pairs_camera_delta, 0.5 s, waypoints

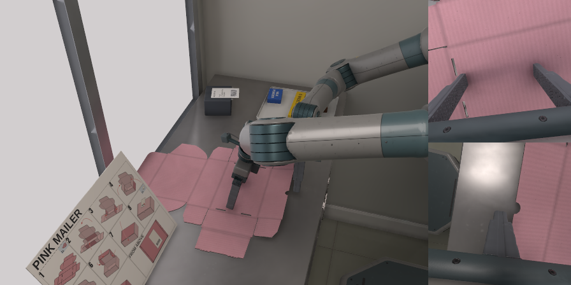R 273 148 1468, -2 90 44, -96 -14 25, 0. L 74 163 1474, -17 73 66, 35 -59 73, 120. Base. Camera 1051, -4 -79 -61

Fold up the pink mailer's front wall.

R: position x=-7 y=+8 z=+10 | L: position x=+5 y=+12 z=+6 rotation rx=-0.1 ry=+0.8 rz=-0.5 grip=+1 | base forward=+0 left=+0 turn_left=+0.0
